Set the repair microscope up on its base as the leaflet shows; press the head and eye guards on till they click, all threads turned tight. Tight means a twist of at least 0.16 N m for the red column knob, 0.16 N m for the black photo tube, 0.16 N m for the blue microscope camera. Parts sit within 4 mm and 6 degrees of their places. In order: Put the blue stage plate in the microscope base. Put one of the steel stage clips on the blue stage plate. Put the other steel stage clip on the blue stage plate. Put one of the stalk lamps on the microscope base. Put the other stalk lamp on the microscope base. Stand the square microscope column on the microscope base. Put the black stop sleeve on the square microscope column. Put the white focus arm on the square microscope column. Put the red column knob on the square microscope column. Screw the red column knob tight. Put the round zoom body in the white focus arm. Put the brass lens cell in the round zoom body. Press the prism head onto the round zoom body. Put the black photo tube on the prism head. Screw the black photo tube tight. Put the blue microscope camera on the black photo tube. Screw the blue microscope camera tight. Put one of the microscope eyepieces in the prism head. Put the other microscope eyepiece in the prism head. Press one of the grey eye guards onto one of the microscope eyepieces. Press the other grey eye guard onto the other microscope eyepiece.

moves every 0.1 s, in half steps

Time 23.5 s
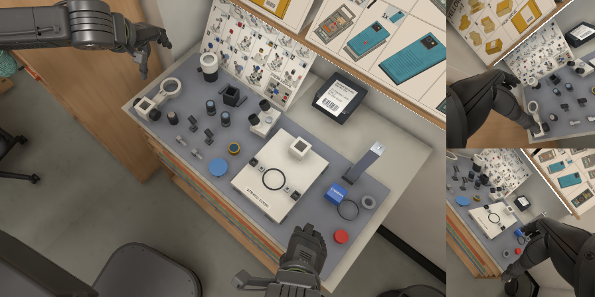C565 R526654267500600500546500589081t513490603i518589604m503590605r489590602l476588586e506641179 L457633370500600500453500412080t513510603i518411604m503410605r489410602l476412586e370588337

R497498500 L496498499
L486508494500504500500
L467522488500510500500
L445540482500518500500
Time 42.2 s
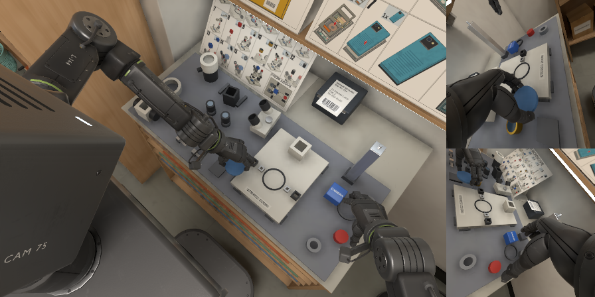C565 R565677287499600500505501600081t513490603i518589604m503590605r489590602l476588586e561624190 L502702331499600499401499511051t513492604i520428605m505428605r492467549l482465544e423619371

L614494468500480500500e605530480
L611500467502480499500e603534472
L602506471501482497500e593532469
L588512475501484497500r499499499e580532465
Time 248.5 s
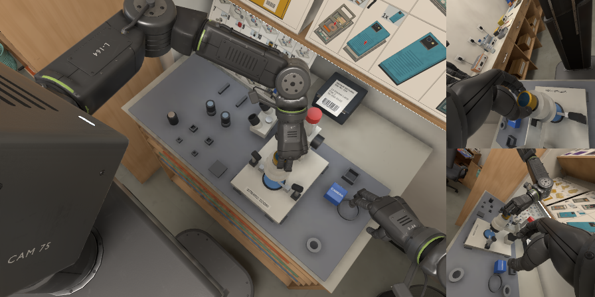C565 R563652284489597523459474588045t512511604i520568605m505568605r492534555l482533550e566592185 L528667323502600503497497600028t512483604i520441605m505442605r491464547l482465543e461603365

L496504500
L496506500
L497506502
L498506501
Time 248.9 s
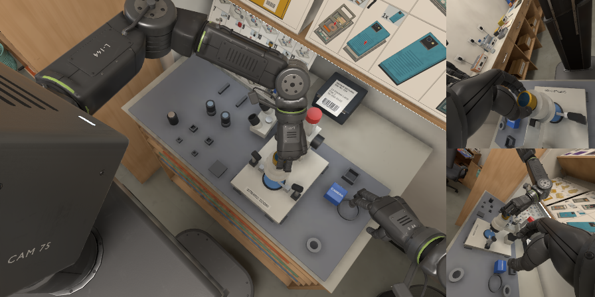C565 R563652284489597523459474588045t512511604i520568605m505568605r492534555l482533550e566592185 L527668323501600503497497600028t512483604i520441605m505442605r491464547l482465543e461604365

L497508499
L497510499
L497510499
L496510500
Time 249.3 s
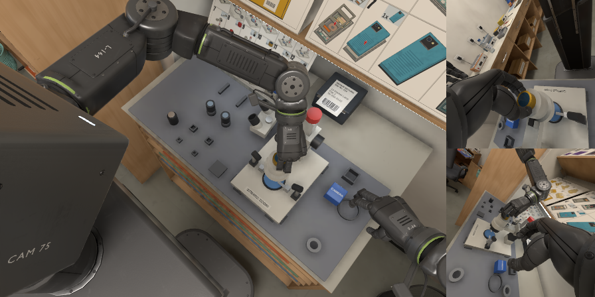C565 R563652284489597523459474588045t512511604i520568605m505568605r492534555l482533550e566592185 L528670323501600503497497600028t512483604i520441605m505442605r491464547l482465543e461605365

L496510500
hold
L498504501
hold
hold
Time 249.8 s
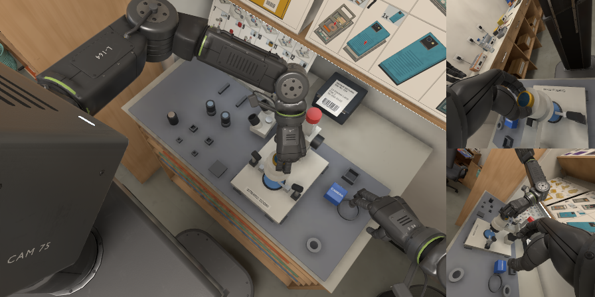C565 R562652284489597523459474588045t512511604i520568605m505568605r492534555l482533550e566592185 L528672323501600503497497600028t512483604i520441605m505442605r491464547l482465543e461606364

L497500499
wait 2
Lt500490498i499505499m500505499
L497502499t500499500i500500501m500501500
L497500499t500501500i500499500m500499500
Lt500501500i500498500m500498500
Lt500501500i500497500m500497500
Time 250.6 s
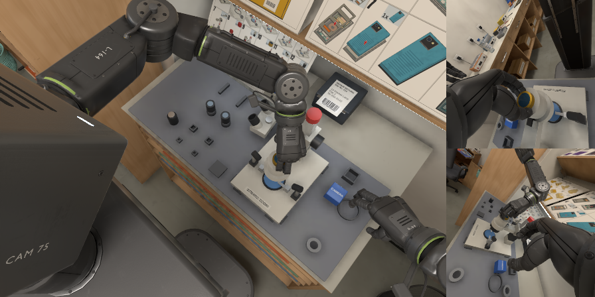C565 R562652284489597523459474588045t512511604i520568605m505568605r492534555l482533550e566592185 L528672323501600503497497600032t512485605i520440605m505441605r491464547l482465543e461606364

L497494499t500502500i500496500m500497500
L496476500t500508500i500490500m500489500r500500501l500501503e504482502
L496458505500498500500t500512500i500485500m500485500r500502505
L495450522500488500500t500516500i500483500m500482500r500501504l501502505
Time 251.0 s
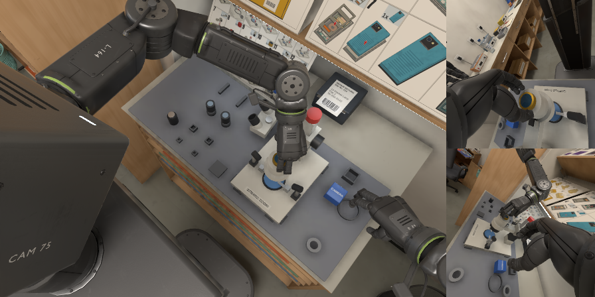C565 R563652284489597523459474588045t512511604i520568605m505568605r492534555l482533550e566592185 L528669324501600503497497600048t512491605i520431606m505431605r491465549l481465544e461604365

L493454546500478500500l500501502
L490464576498466501500m501493500r501501503l500500501
L490478602497456499500l500500501
L488500618497450499500r500501503e445500522
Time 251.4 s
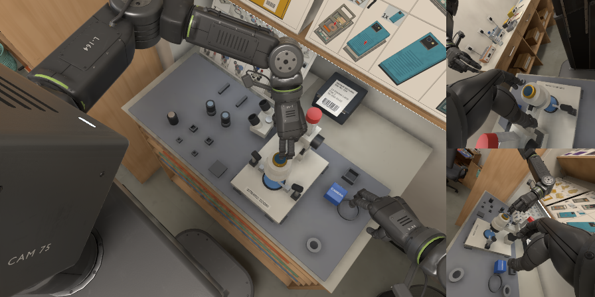C565 R563652284489597523459474587045t512511604i520568605m505568605r492534555l482533550e566592185 L527662335500600502480498598072t512503605i520419606m505419605r492466553l481466547e454601369

L486522623498448501500r500500502l501501503e449506517
L487550621500446500500e460520511
L488572615500444500500e465536505
L489590605499442498500e474546500
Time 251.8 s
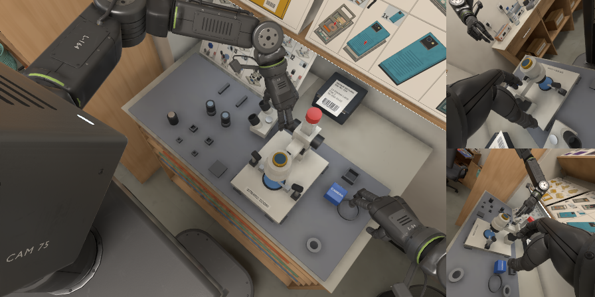C565 R562652284489597523459474588045t512511604i520568605m505568605r492534555l482533550e566592185 L526667353500600501454499589072t512503605i520419606m506419605r492466555l482467550e446603371

L490598595499444498500
L490598579502448499500
L493592561502454499500
L493576539502464499500
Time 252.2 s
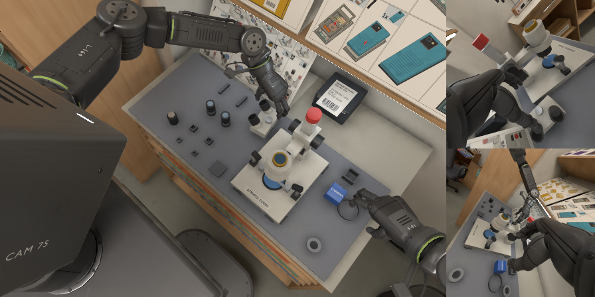C565 R562652284489597523459474588045t512511604i520568605m505568605r492534555l482533550e566592185 L525685370499600500426500567072t512503605i520419606m506419605r492466555l482467550e443612370

L496558521502474499500
L498536508
hold
L497504499
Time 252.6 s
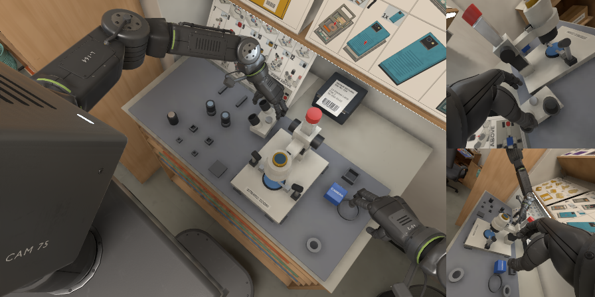C565 R562652284489597523459474588045t512511604i520568605m505568605r492534555l482533550e566592185 L524693372500600500419500559072t512503605i520419606m506419605r492466555l482467550e443617369

hold
hold
hold
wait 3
L497522499499498498500
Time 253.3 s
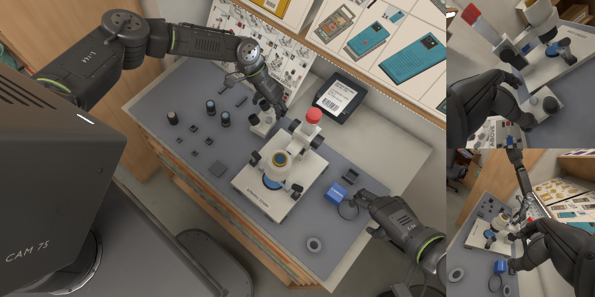C565 R562652284489597523459474588045t512511604i520568605m505568605r492534555l482533550e566592185 L524693372500600501419499558072t512503605i520419606m506419605r492466555l482467550e443617369

L497548499
L497566499e526542477
L497572499e530544472
L499562498
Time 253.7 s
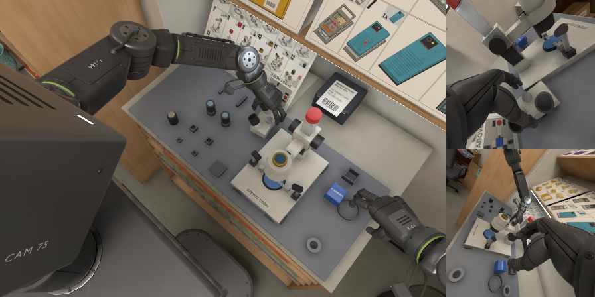C565 R562652284489597523459474588045t512511604i520568605m505568605r492534555l482533550e566592185 L524702373500600500418500558072t512503605i520419606m506419605r492466555l482467550e446623366

L498550497500498500500
L498530497
hold
hold
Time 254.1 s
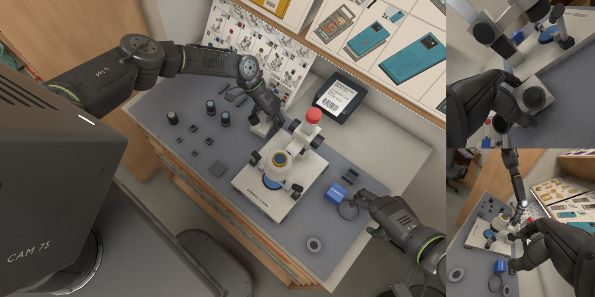C565 R563652284489597523459474588045t512511604i520568605m505568605r492534555l482533550e566592185 L524709372500600499418500557072t512503605i520419606m506419605r492466555l482467550e449627363

hold
hold
L497498499t500495500i500504500m500505500
hold
hold
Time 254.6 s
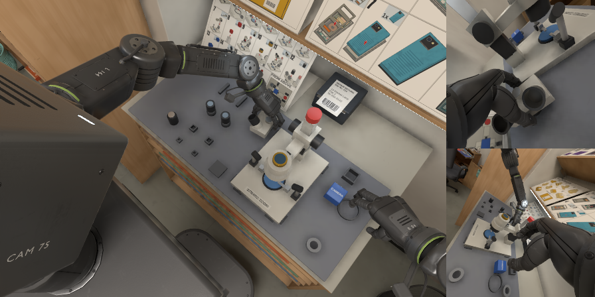C565 R563652284489597523459474588045t512511604i520568605m505568605r492534555l482533550e566592185 L524709372500600500418500557064t512499605i520422606m506423605r492466555l482467550e449627362

Lt500496500i500503500m500505500
Lt500496500i500504500m500505500
Lt500496500m500505500
Lt500496500i500504500m500505500
Lt500496500i500504500m500502500
